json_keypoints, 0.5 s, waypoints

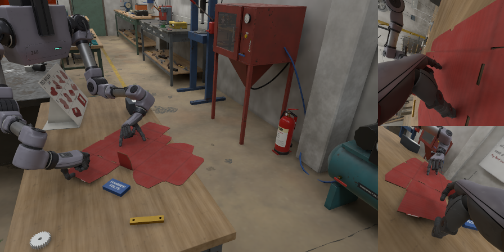R 566 -258 815, 3 32 -95, 23 92 32, 27, tips 16 18 108, 24 75 110, 5 43 74, -11 40 66, -27 38 59. L 552 47 796, 43 -28 -86, 47 88 -5, 73, tips 15 14 122, 26 -105 125, 5 -44 74, -11 -40 67, -27 -38 59. Base. Camera 1364 -749 1447, -47 76 -45, 85 53 1
{"right": {"points": [562.3, -295.7, 928.9, 560.5, -279.1, 807.8, 571.2, -235.9, 822.6], "thumb": [15.5, 17.6, 108.3], "index": [23.5, 75.4, 109.8], "middle": [5.0, 43.4, 74.3], "ring": [-11.3, 40.0, 65.8], "little": [-27.1, 37.7, 59.5]}, "left": {"points": [500.9, 80.2, 899.5, 573.8, 87.8, 793.7, 530.0, 5.7, 798.7], "thumb": [14.8, 13.8, 121.8], "index": [25.8, -104.7, 124.5], "middle": [5.0, -44.0, 74.3], "ring": [-11.3, -39.8, 66.6], "little": [-27.1, -37.8, 59.2]}, "base": [0.0, 0.0, 0.000]}

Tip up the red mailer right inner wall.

{"right": {"points": [561.0, -284.0, 904.5, 559.0, -267.5, 783.4, 569.8, -224.1, 798.3], "thumb": [15.3, 17.2, 108.2], "index": [23.2, 75.3, 110.0], "middle": [5.0, 42.7, 74.0], "ring": [-11.2, 40.0, 65.1], "little": [-26.9, 37.7, 58.7]}, "left": {"points": [498.7, 79.8, 888.8, 567.4, 81.4, 783.0, 530.8, 12.5, 787.0], "thumb": [20.0, 8.0, 123.1], "index": [25.0, -90.3, 127.8], "middle": [5.0, -44.0, 74.2], "ring": [-11.4, -39.9, 66.8], "little": [-27.1, -37.5, 60.0]}}
